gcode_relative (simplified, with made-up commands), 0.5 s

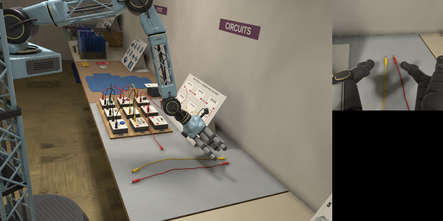R 596 -677 84, 49 -61 -62, -70 -70 14, 71, tips 0 -48 174, 30 124 157, 0 46 176, -30 125 157. Base. Camera -431 -1201 712, 72 58 -39, 65 -76 8

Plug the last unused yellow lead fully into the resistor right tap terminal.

G91 G1 X1.1 Y-0.9 Z-6.4 A0.0 B0.0 C0.0 S65.3
M100 (thumb) 0.0 3.7 -5.5
M100 (middle) 0.0 -3.7 -5.5
